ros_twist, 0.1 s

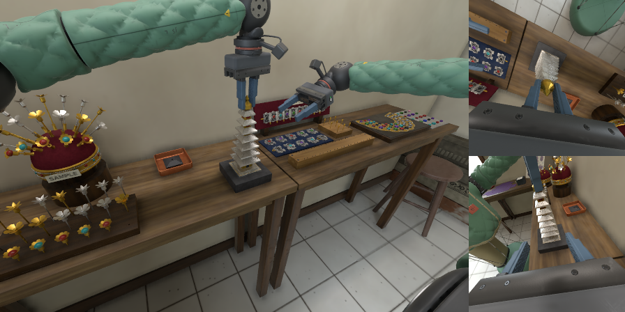R 616 -457 998, -1 90 -43, 100 1 0, 72. L 613 -301 1051, 0 0 -100, -21 98 0, 25. Camera 140 -45 1237, 76 -35 -55, -42 -91 0

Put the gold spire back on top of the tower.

right_twist: {linear: {x: 0.000, y: 0.000, z: 0.000}, angular: {x: 0.00, y: 0.00, z: 0.00}}
right_gripper: {position: 0.072}
left_twist: {linear: {x: 0.000, y: -0.001, z: 0.000}, angular: {x: 0.00, y: 0.00, z: -1.98}}
left_gripper: {position: 0.000}
